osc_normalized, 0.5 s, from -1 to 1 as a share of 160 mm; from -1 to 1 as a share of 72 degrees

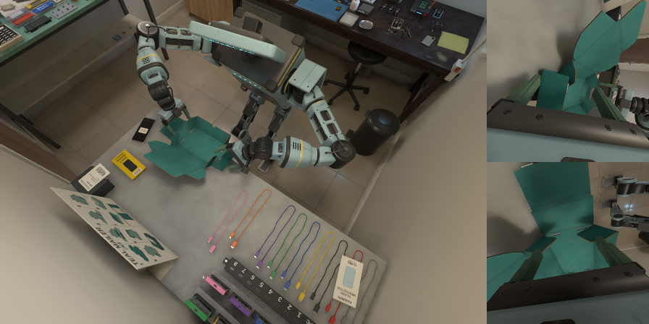R 504 -147 937, -1 25 -97, -100 -5 0, 103. L 523 144 948, 43 -68 -60, 3 -65 76, 100. Base. Camera 840 504 1883, -34 -27 -90, -61 79 -1

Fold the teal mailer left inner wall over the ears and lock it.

[-0.013, 0.076, -0.089, -0.002, 0.002, -0.003, -0.34, 0.019, -0.046, -0.132, -0.002, 0.002, -0.003, -0.83, 0.000, 0.000, 0.000]
